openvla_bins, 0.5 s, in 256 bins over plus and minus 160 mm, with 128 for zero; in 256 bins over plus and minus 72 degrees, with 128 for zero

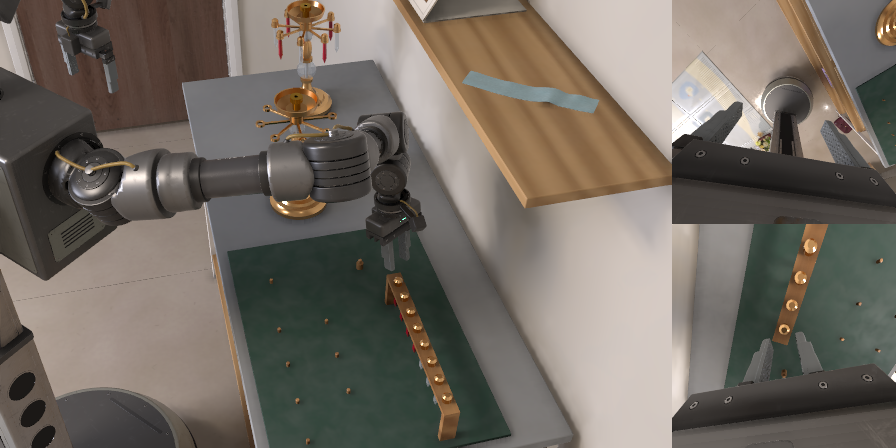R 122 69 1639, 10 81 57, -72 46 -52, 33. L -515 -311 1732, -1 74 68, 82 39 -41, 110. Base. Camera 1312, 1 -74 -68

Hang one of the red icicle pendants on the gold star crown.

131 152 144 128 128 128 76 128 128 128 128 128 128 255 128 128 128
